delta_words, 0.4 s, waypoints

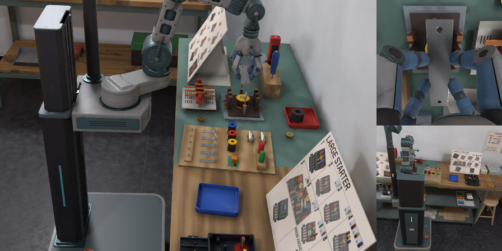R 270 856 1672, -2 100 0, -71 -1 71, 47, tips 0 -33 156, 33 0 157, 0 33 157, -33 0 156. Base. Camera 1017, 3 55 83, 100 -6 0

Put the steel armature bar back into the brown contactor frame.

R right 8 down 17 tipright 1 close 14t500518492i471500487m500471486r527500487 B500500500
